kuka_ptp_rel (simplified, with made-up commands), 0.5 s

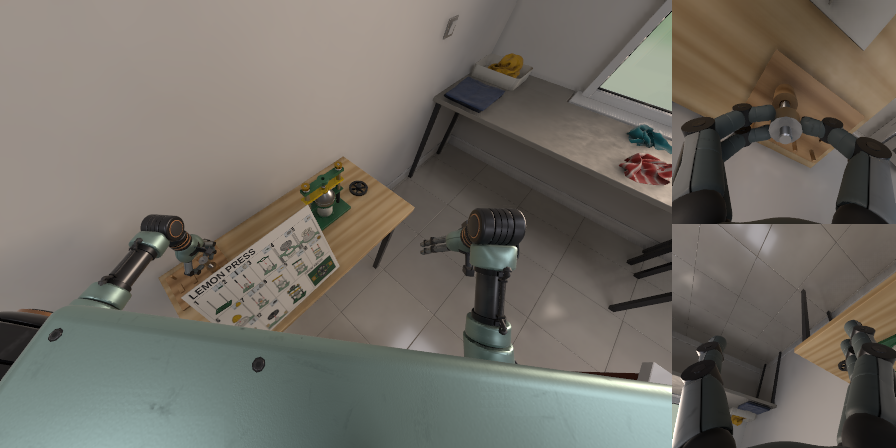R joints 0 7 127 1 -110 -89, 437 -283 263, 27 -11 -96, 1 99 -12, 126, tips 0 -75 146, 12 74 147, -12 74 147. L joints -9 45 87 45 -79 -11, 373 501 99, 0 0 -100, -99 15 0, 24, tips 0 24 129, 12 -16 131, -12 -18 130. Torso joints 895. Base. Camera 122 10 842, 53 6 -85, 12 -99 0

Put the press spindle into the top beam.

R: PTP_REL {A1 0.06, A2 -0.04, A3 -0.08, A4 -0.04, A5 0.01, A6 -0.04}
L: PTP_REL {A1 -2.91, A2 7.87, A3 7.65, A4 6.59, A5 -1.92, A6 29.54}
L: GRIP(9.2)
L: SET_thumb({thumb_x 0.0, thumb_y -1.8, thumb_z -0.5})
L: SET_index({index_x 0.0, index_y 1.5, index_z -1.1})
L: SET_middle({middle_x 0.0, middle_y 1.0, middle_z -0.7})
